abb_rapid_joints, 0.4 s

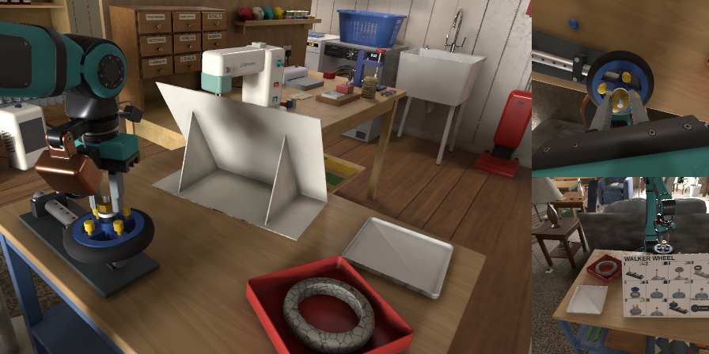R joints -38 -18 120 0 78 165, 383 248 143, 0 0 -100, 80 -61 0, 29. Camera 337 -352 488, 45 77 -45, 88 -47 7
MoveAbsJ [-37.6,-18.0,120.2,-0.1,77.7,165.0], vmax, fine, tool0;
g_MoveTo 28.9;

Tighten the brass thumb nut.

MoveAbsJ [-37.7,-18.0,120.2,-0.2,77.8,131.3], vmax, fine, tool0;
g_MoveTo 44.9;
